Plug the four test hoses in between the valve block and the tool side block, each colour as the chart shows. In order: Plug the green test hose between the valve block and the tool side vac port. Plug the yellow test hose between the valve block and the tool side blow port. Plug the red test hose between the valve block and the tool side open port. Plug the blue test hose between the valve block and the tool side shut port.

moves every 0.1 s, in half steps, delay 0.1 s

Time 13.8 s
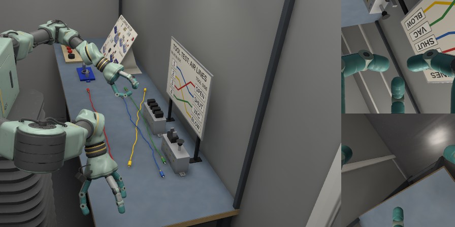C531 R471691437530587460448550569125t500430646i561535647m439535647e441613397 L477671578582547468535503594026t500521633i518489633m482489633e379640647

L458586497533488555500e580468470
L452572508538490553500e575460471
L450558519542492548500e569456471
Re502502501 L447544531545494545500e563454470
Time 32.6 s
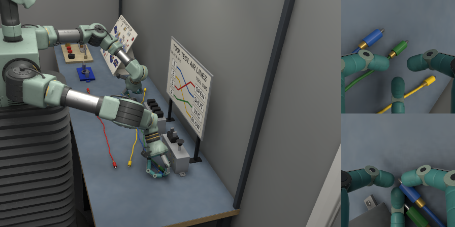C531 R514742528536577447457564563012t500486632i512506633m487507633e475655504 L463734694478577560473436572026t500521633i518490633m482489633e419650678

Rm509496494
Rt500503499i492498496m510496494
hold
hold
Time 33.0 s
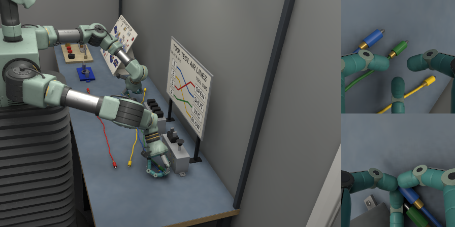C531 R514742528536577447457564563007t500491628i511502629m487505632e475655504 L463734694478577560473436572026t500521633i518490633m482489633e419650678

hold
R497496498
R492494490500504500500
R485494478500510500500m509497494
R480494465500518500500
R473494454500526500500
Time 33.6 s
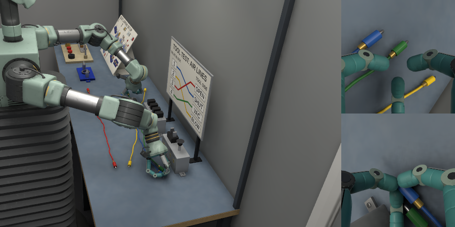C531 R513741527536577447458564564006t500492629i511502630m487505632e475654503 L463734695478577560473436572026t500521633i518490633m482489633e419650678

R468494443500532500500
R462496434500536500500t500500501
R460496430499536502500
R459496428499538502500
